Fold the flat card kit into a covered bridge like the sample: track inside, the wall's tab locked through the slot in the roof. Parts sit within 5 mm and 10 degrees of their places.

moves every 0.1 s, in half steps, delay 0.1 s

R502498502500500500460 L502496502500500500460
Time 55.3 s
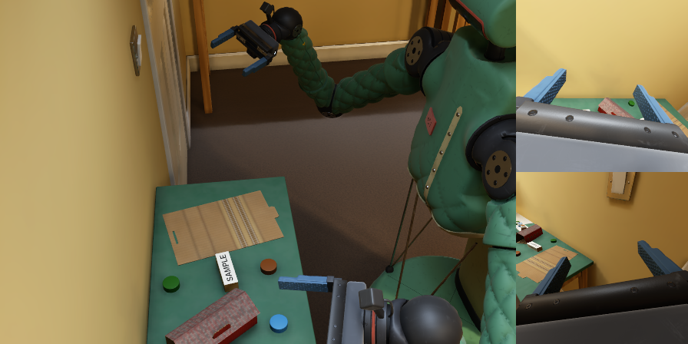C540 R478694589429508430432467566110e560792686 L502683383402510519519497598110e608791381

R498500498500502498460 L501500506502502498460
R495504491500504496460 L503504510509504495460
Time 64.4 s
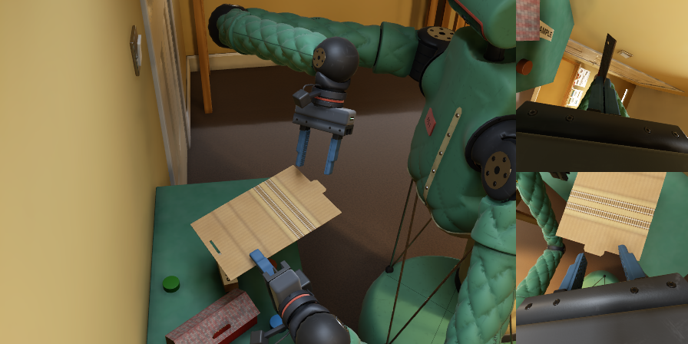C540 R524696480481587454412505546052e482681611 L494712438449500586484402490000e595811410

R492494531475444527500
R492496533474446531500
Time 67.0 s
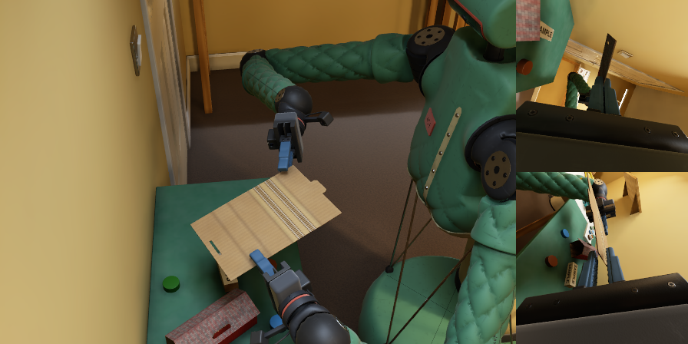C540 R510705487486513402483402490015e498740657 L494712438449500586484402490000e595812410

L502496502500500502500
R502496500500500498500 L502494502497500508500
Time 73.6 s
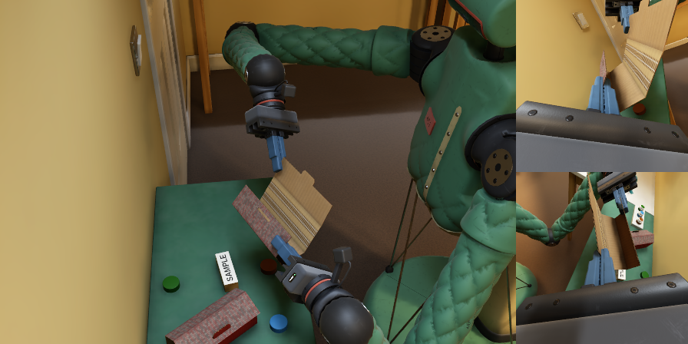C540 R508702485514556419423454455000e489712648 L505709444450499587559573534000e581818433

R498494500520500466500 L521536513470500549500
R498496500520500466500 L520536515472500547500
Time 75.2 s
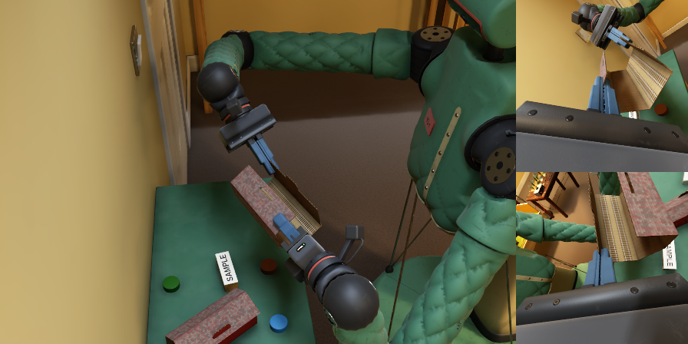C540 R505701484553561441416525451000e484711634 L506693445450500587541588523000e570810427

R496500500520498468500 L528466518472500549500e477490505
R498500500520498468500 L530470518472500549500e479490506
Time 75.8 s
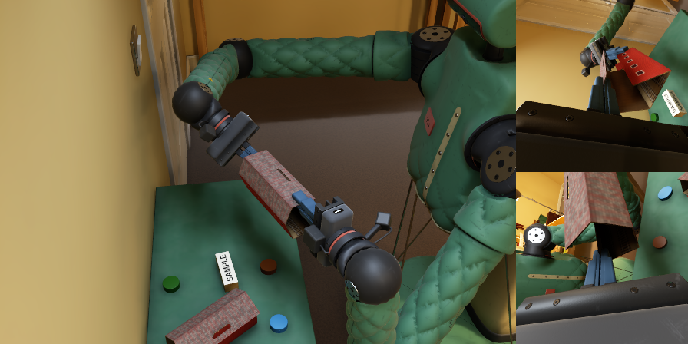C540 R503702483573550453432561460000e483714627 L515686450450500586491599494000e562806428

R506496503495500509500 L509500507500502500500e505508509
R507494505487500525500 L503508504510500485500
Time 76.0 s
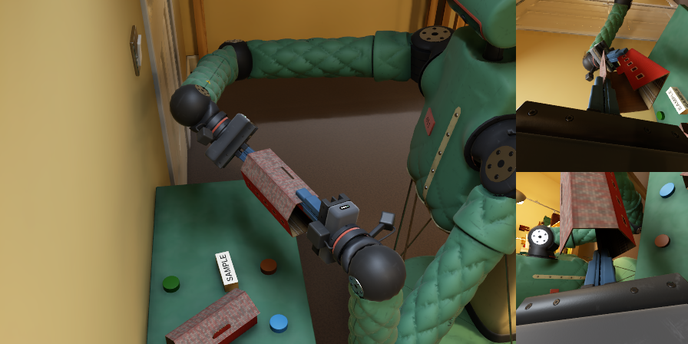C540 R503702483573549453432562460000e483715626 L516685451450501587487599492000e562805428

R507492505479500538500 L502514502515500474500
R507494505477500541500 L502516502518500470500
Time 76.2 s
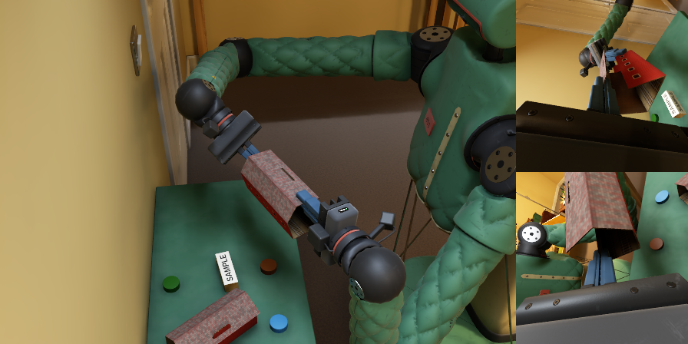C540 R504702483567554449426552457000e483714628 L516687451450500587494600496000e563806428

R507494505482500534500 L502512502515500476500
R505496505487500523500 L501506504510502485500
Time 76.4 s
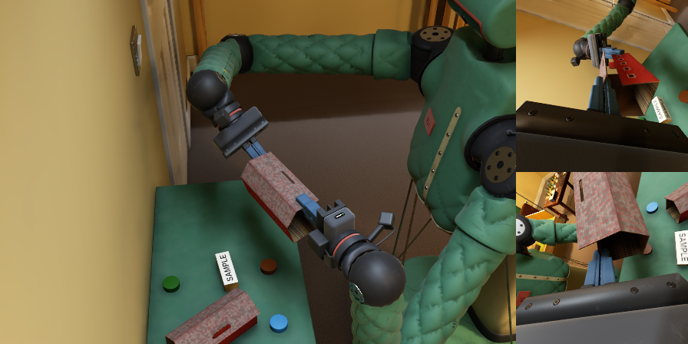C540 R505701484559559444419536453000e484712631 L516689451450500586506600503000e566808428

L501504504505502493500
R500498502498500504500e500496500
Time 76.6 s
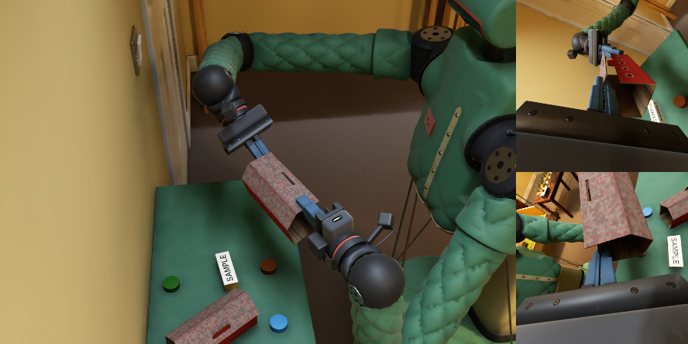C540 R505701484555560442417528451000e484712633 L516690451450500587510599506000e567809429

R502496500e500498500 L502496502
hold
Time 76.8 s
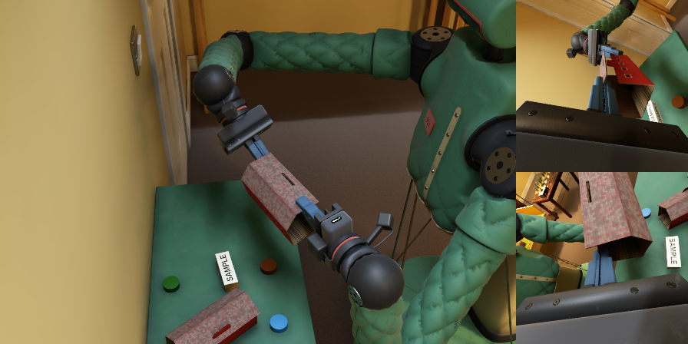C540 R505701484554561442417527451000e484711633 L516690451450500587511599506000e568810429

hold
L503498504500500498500
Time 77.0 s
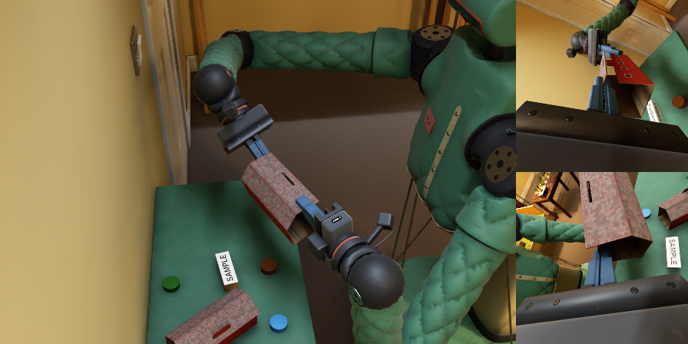C540 R505701484554561442417527451000e484710633 L516690451450500587511599506000e568809429

L503498504502500496500
L505502505
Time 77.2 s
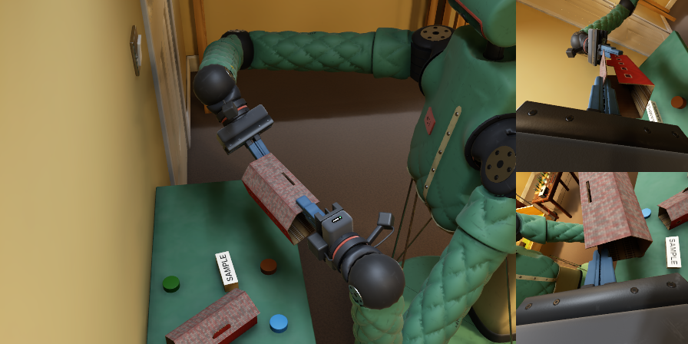C540 R505701484554560442417527451000e484711633 L516690451450500587512599507000e568809429

L505504505498500502500
L503504504495500507500e497508512
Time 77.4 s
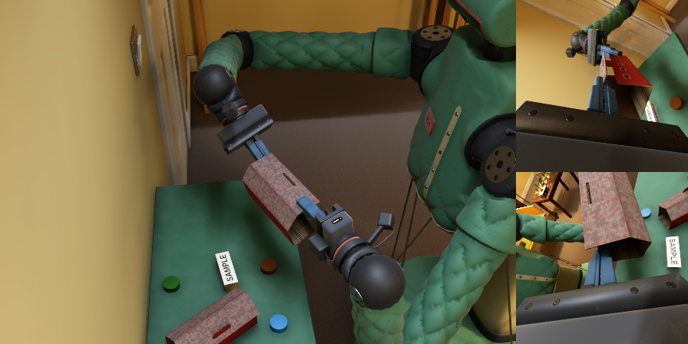C540 R505701484554561442417527451000e484711633 L517691451450500587512599507000e569810429

R502498502 L503502504492500513500
L503502504487500521500
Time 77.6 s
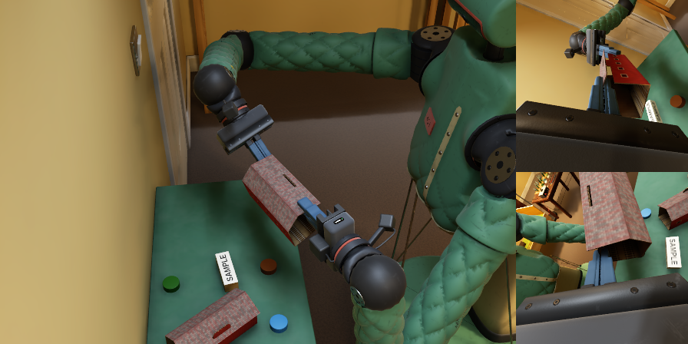C540 R505701484554561442417527451000e484711633 L517692451450500587509599505000e569810430

L503500504485500524500
L503500504485500526500
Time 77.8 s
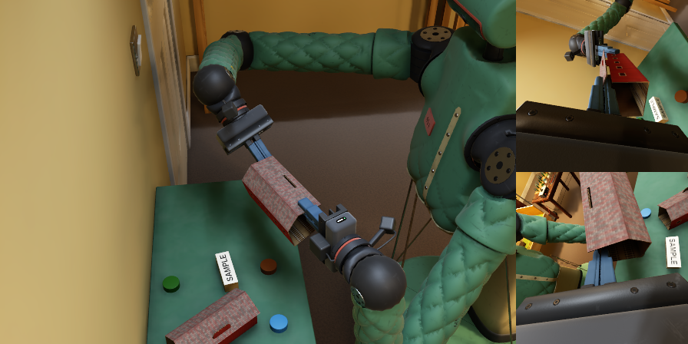C540 R505701484554561442417527451000e484711633 L517692451450500587500600500000e568811431

L503502504485500524500
L502502502488500519500
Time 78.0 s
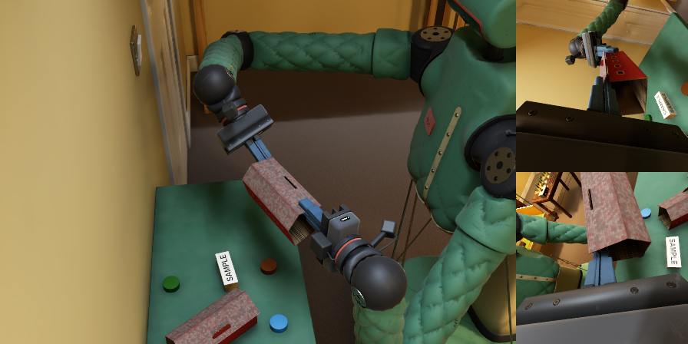C540 R505701484554561442417527451000e484711633 L518692451450500586489599493000e568811432

L502500502492500513500
hold
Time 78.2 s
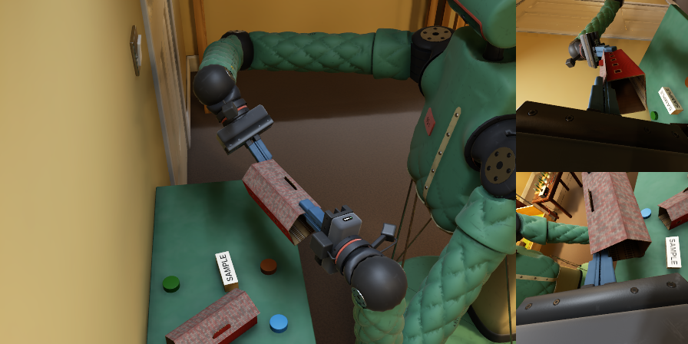C540 R505701484554560442417527451000e484711633 L517693451450500586484598490000e568811432

L501498504
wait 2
L502498502500500500514
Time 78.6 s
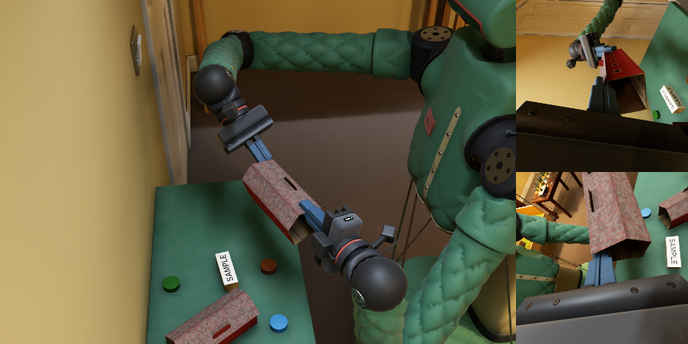C540 R505701484554561442417527451000e484711633 L517693451450500586483598490000e568812433

R502496500500500500500
hold
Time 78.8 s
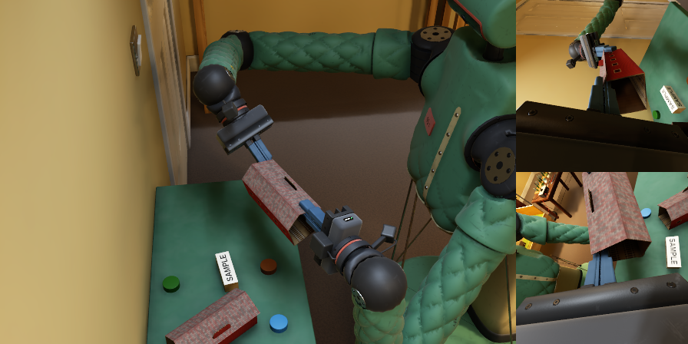C540 R505701484554561442417527451000e484711633 L517693451450500586483598490002e568812433

hold
L504496499e497500506
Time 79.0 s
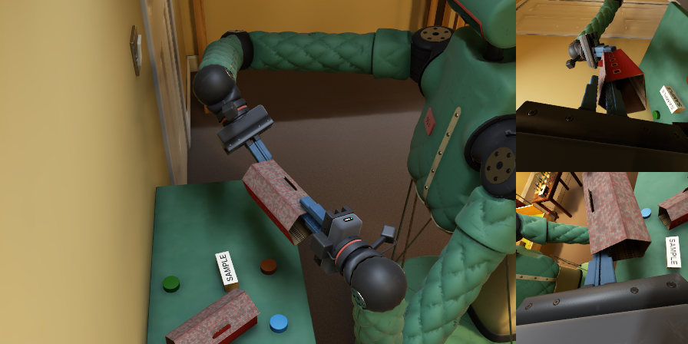C540 R505701484554561442417528451000e484711633 L517693451450500586483598490014e568812433

L509496489
L517496476
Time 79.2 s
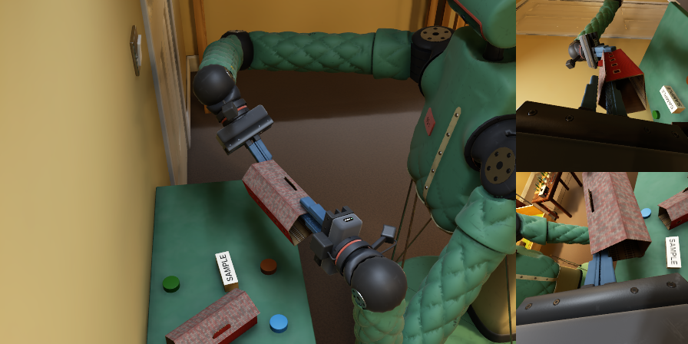C540 R505701484554561442417528451000e484711633 L518693451450500586483598490014e568812433

L525494463
R501498504 L530492453e529496457
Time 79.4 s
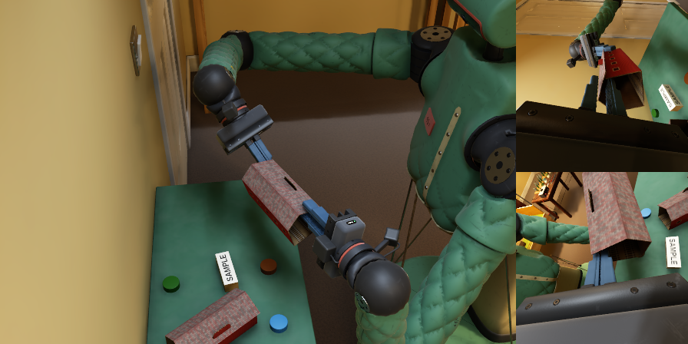C540 R505701484554561442417528451000e484711633 L519693448450500586483598490014e569811431

R501502506 L535488448e553492430
R496512518500502504500 L532486452498502502531e544490439
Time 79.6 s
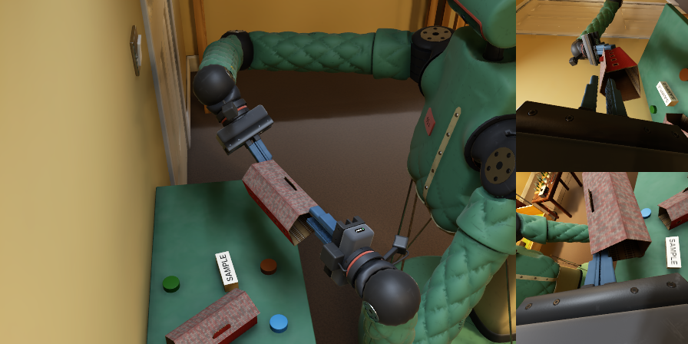C540 R505701484554561442417528451000e484711633 L522693443450500586483598490014e572811427

R485530536497506508500 L527486461
R475548557495508509500 L515490480500500500500
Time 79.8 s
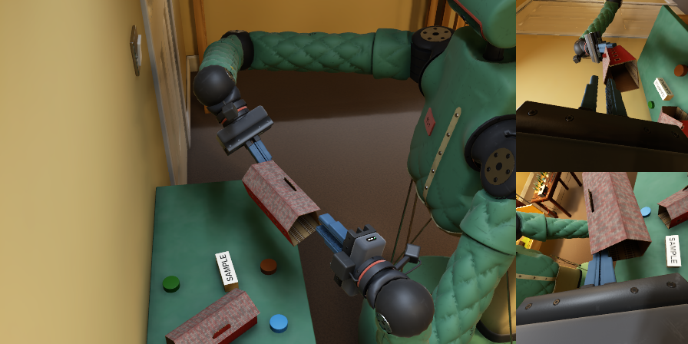C540 R504703485553561442417527452000e484711635 L526691437450500587482598489021e577809419

R467564573493510511500
R464570576492512513500 L502496502
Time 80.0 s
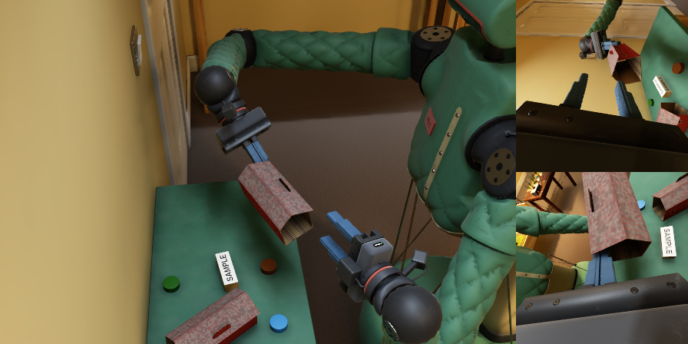C540 R502708491549562439414523454000e487715643 L527690434450500587482598489045e578809417

R464574580494512515500
R464572578494512515500e551534595
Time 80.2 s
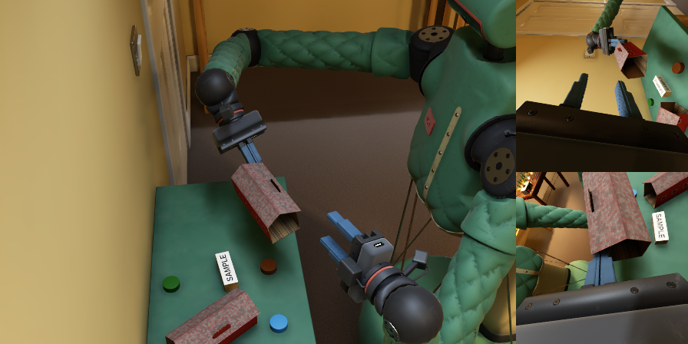C540 R497716499543562435411517457000e492720653 L527690434450501587483598489045e578809417

R462574582494512515500
R466572576494512513500
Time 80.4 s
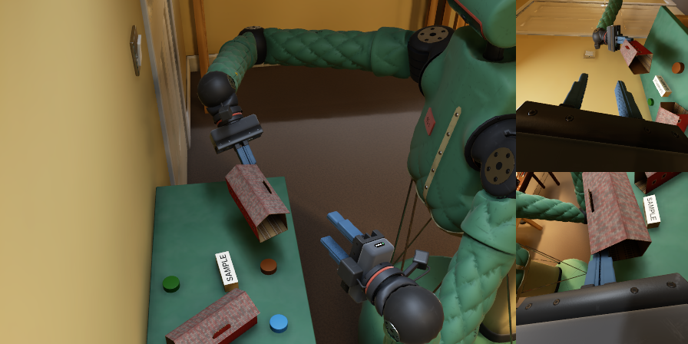C540 R493725508537563432408511461000e497723664 L527690434450500587483598489045e578809417

R470574567495510511500
R478568548497508510500
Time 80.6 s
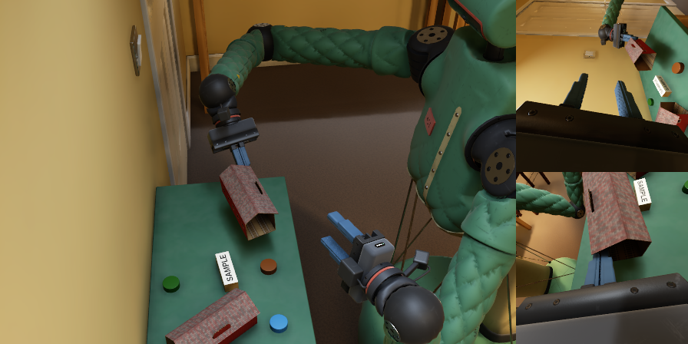C540 R489733516530563429406505465000e504727673 L528690434450500587483598489045e578809417

R488562529 L502498500
R497548512500502502500
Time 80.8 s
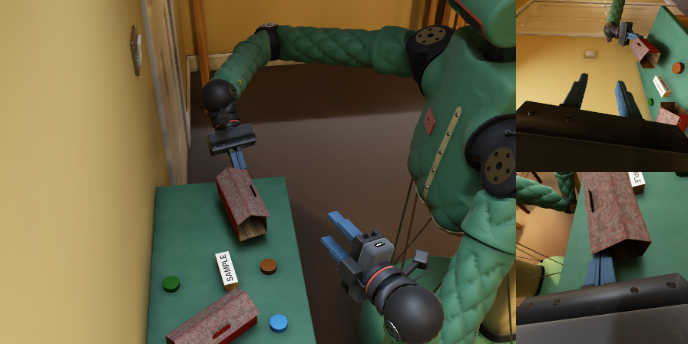C540 R487741522526563427405501468000e509730680 L527690434450501587483598489045e578809417

R500532502
R502518500
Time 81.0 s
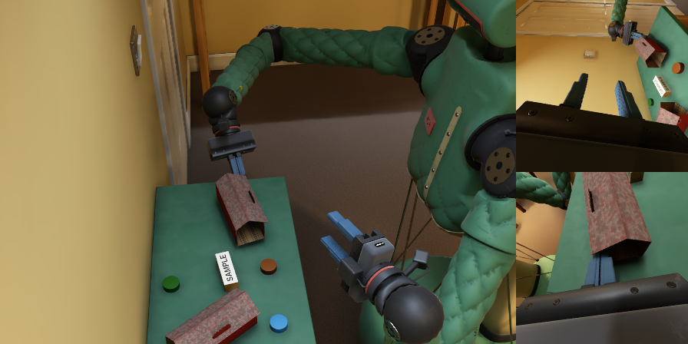C540 R486746523525563426405501469000e511733681 L527690434450501587483598489045e578809417

R502508500
R502504500
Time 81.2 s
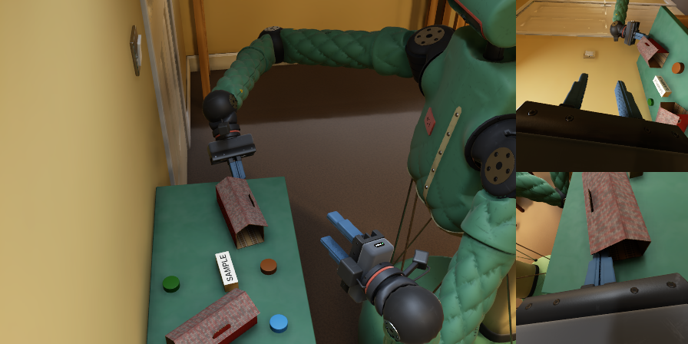C540 R486749523524563426405500469000e511734681 L527690434450500587483598489045e578809417

hold
hold
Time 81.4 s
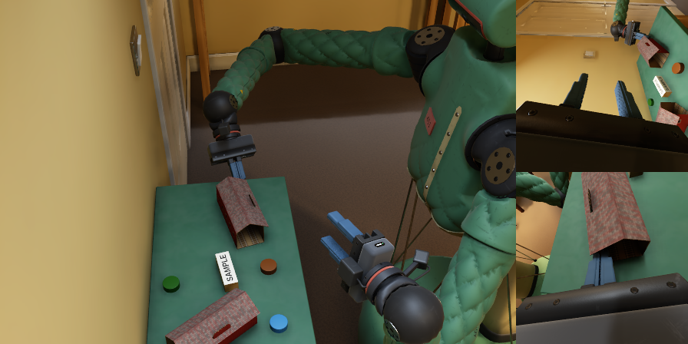C540 R486749523524563426405500469000e512734682 L528690434450500587483598489045e578809417

hold
R502504500500500500514
hold
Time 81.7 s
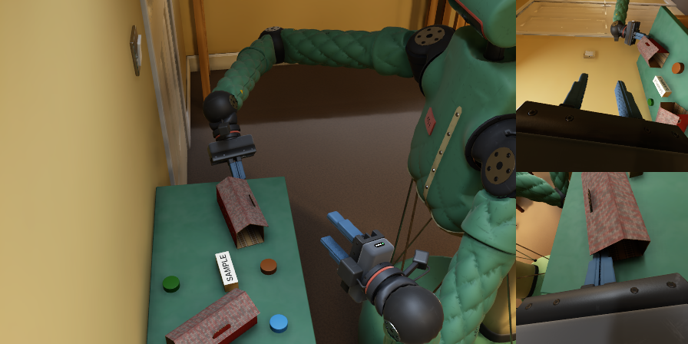C540 R486749523524563426405500469000e512734682 L527690434450500587483598489045e578809417

hold
hold
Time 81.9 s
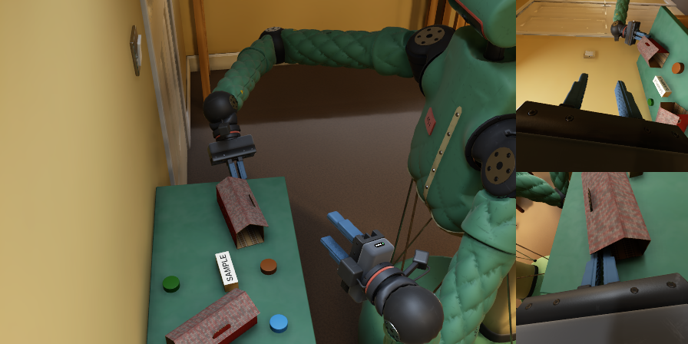C540 R486750523524563426405500469014e512735682 L527690434450500587483598489045e578809417

R502494502
R501488508
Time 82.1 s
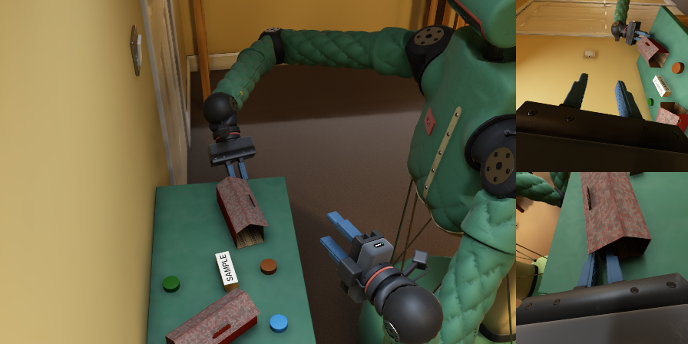C540 R486750523524563426405500469014e512735682 L527690434450500587483598489045e578809417

R498484516
R495476524
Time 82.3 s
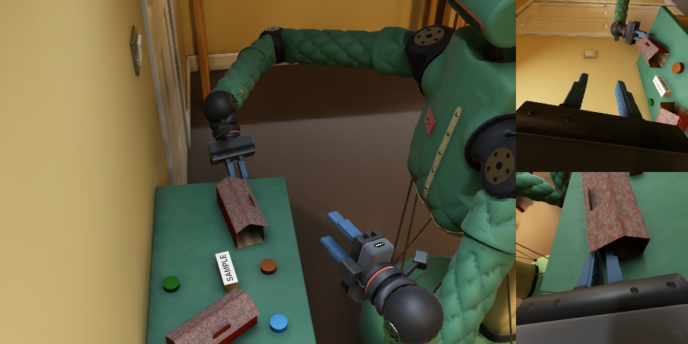C540 R486749524524563426405500469014e512735682 L527690434450500587483598489045e578809417

R490468531
R487454541e511476522
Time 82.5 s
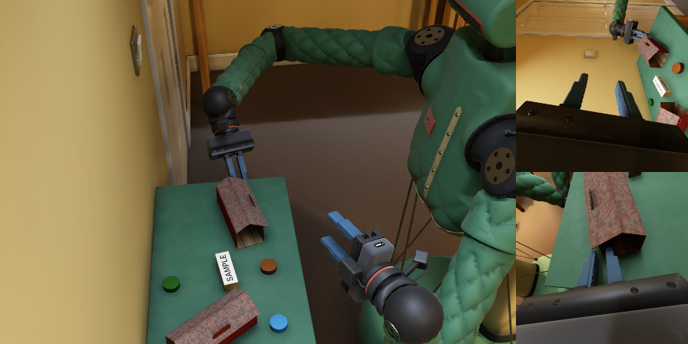C540 R485746527524563426405500469014e513733684 L527690434450500587483598489045e578809417

R486442549500500500531
R486434551
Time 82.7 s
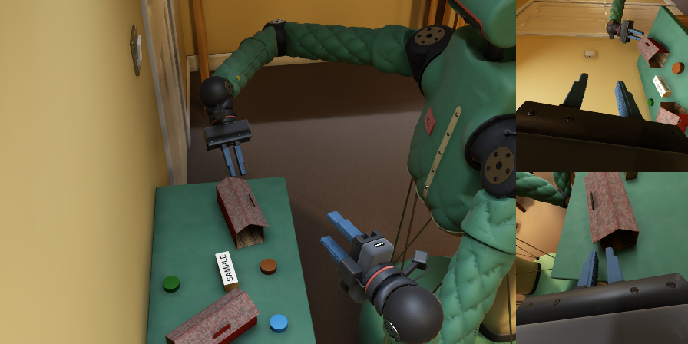C540 R483741531524563426405500469014e514731687 L527690434450500587483598489045e578809417

R486432551
R489442541
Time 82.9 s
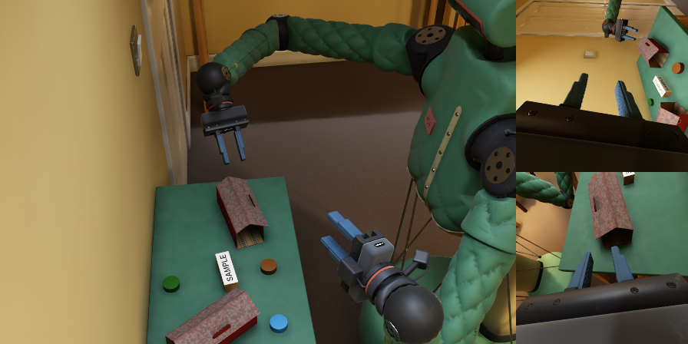C540 R481734537524563426405500469042e516727690 L527690434450500587483598489045e578809417

R492460529
R496478516
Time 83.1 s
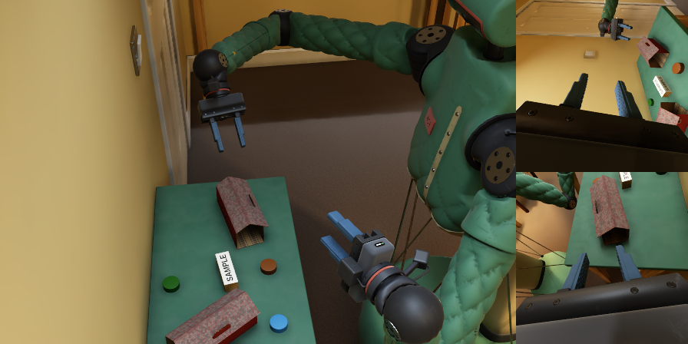C540 R480728541524563426405500469045e518725692 L527690434450501587483598489045e578809417

hold
hold
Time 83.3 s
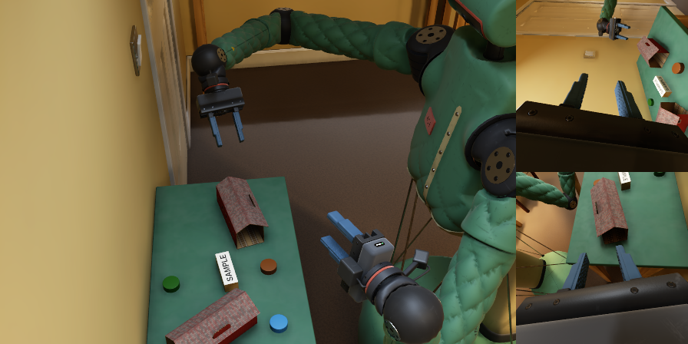C540 R480727543524563426405500469045e519724693 L527690434450501587483598489045e578809417

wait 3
R502498498 L504498499
hold
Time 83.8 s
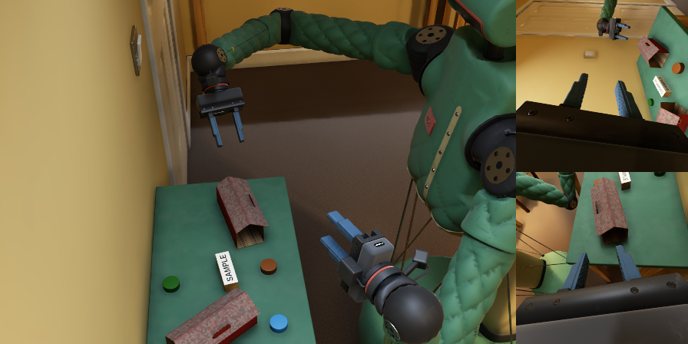C540 R480727543524563426405500469045e519724693 L527690434450501587483598489045e578809417

hold
hold
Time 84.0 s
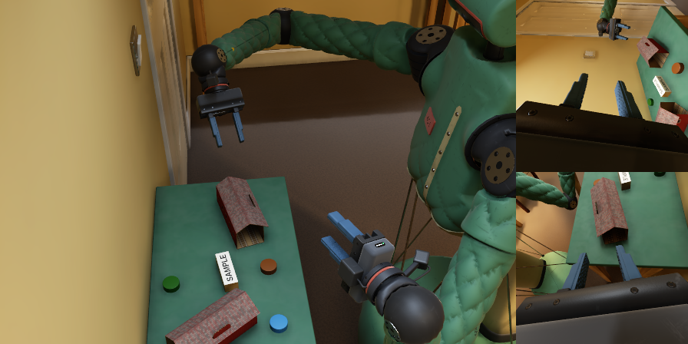C540 R480727542524563426405500469045e519724693 L528690434450501587483598489045e578809417

L502498500
hold
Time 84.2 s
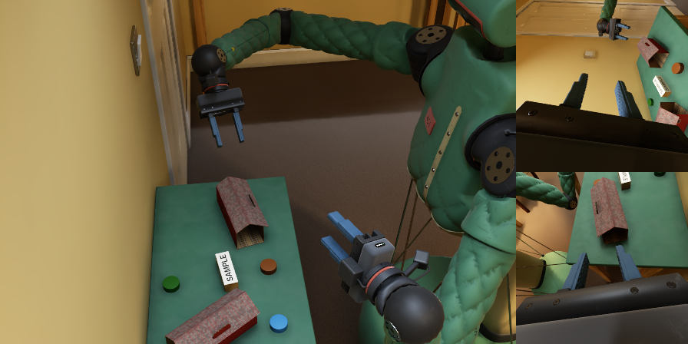C540 R480727542524563426405500469045e519724693 L528690434450501587483598489045e578809417

hold
hold
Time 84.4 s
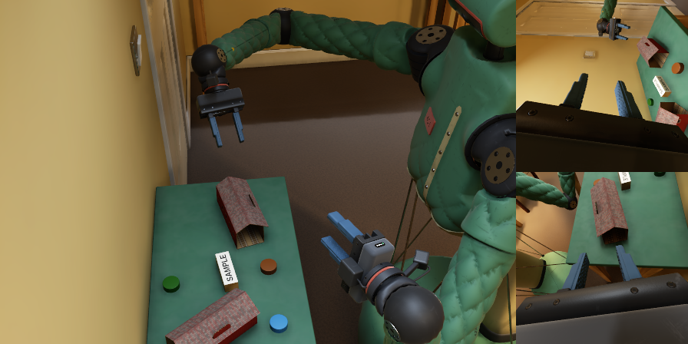C540 R480727542524563426405500469045e519724693 L528690434450501587483598489045e578809417

hold
hold
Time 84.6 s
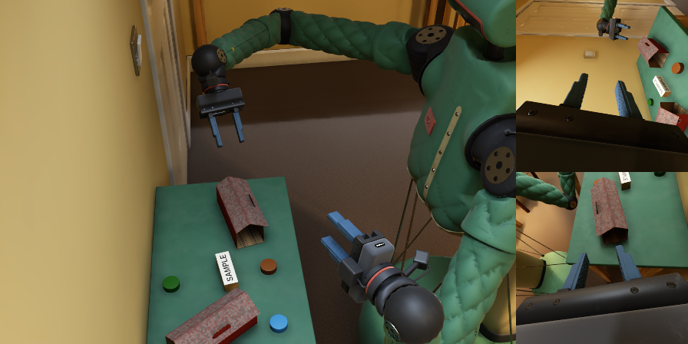C540 R480727542524563426405500469045e519724693 L528690434450501587483598489045e578809417

done
